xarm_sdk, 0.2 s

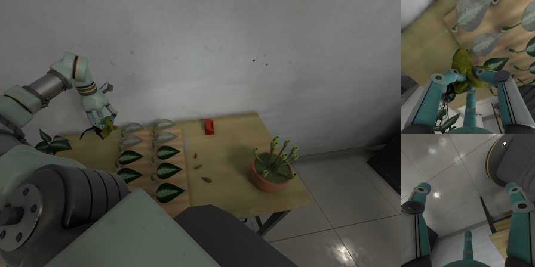R 252 -430 201, 0 0 -100, 17 99 0, 142, tips 0 -82 147, 71 41 147, -71 41 147. L 228 690 221, 0 0 -100, 75 -66 0, 10, tips 0 15 144, 4 -8 141, -15 0 143. Base. Head 40 46. Camera 83 52 699, 53 44 -72, 64 -77 0
right.set_servo_cartesian([251.6, -430.1, 200.9, 179.8, 0.1, 170.5])
right.set_gripper_position(850)
right.move_thumb(0.0, -81.8, 146.7)
right.move_index(70.7, 40.8, 146.7)
right.move_middle(-70.7, 40.8, 146.7)
left.set_servo_cartesian([228.3, 689.9, 221.3, 180.0, 0.2, 49.0])
left.set_gripper_position(59)
left.move_thumb(0.0, 14.7, 144.4)
left.move_index(3.9, -8.1, 141.3)
left.move_middle(-15.2, -0.2, 142.7)
base.move(0.0, 0.0, 0.0)
head.move(40.0, 46.2)

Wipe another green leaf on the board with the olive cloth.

right.set_servo_cartesian([251.4, -429.8, 200.9, 179.8, 0.1, 170.5])
left.set_servo_cartesian([228.7, 689.9, 182.8, 179.8, -0.2, 49.6])
left.set_gripper_position(198)
left.move_thumb(0.0, -17.6, 120.6)
left.move_index(-24.1, 13.8, 110.1)
left.move_middle(25.3, 14.4, 107.6)
base.move(-0.1, 0.1, 0.0)
